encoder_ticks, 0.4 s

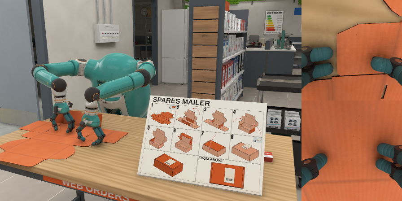R joints 113 44 -82 82 92 -82 -24, 568 -63 15, 2 1 -100, 5 100 1, 66, tips 0 -42 141, 12 41 142, -12 40 142. L joints 111 45 -85 54 -75 77 -61, 663 152 3, 0 -14 -99, -5 -99 14, 46, tips 0 32 130, 12 -30 130, -12 -31 130. Torso joints 377. Base. Camera 1725 821 501, -92 -31 -24, -32 95 -1
3329,2547,1119,2982,3095,1118,1773,66,0,-42,141,12,41,142,-12,40,142,3311,2558,1081,2662,1191,2919,1350,46,0,32,130,12,-30,130,-12,-31,130,377,0,0,2048

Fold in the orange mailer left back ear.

3314,2546,1115,2982,3089,1136,1769,66,0,-40,143,12,44,144,-12,41,142,3313,2538,1081,2648,1191,2919,1356,47,0,32,130,12,-31,131,-12,-31,131,376,0,0,2048
